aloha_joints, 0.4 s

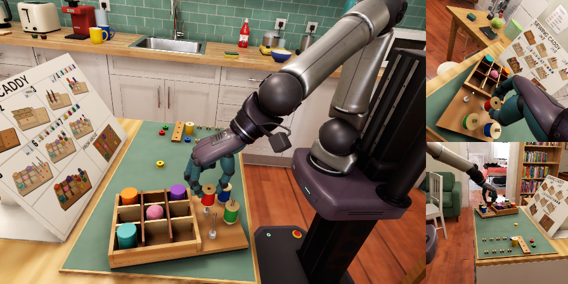R joints -28 10 7 104 -33 38 54, 487 234 953, -1 0 -100, 100 3 -1, 22, tips 15 27 124, 24 64 126, 6 64 125, -10 43 56, -22 41 51. Torso joints 545. Base. Camera 551 626 1310, -13 -84 -52, -99 10 10
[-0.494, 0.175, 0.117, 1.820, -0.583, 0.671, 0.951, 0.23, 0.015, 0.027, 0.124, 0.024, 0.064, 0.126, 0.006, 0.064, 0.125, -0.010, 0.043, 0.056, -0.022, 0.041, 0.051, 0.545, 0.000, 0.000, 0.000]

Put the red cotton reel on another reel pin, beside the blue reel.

[-0.510, 0.207, 0.101, 1.861, -0.640, 0.609, 1.020, 0.08, 0.017, 0.041, 0.120, 0.023, 0.056, 0.123, 0.006, 0.059, 0.123, -0.010, 0.044, 0.055, -0.021, 0.041, 0.051, 0.545, 0.000, 0.000, 0.000]
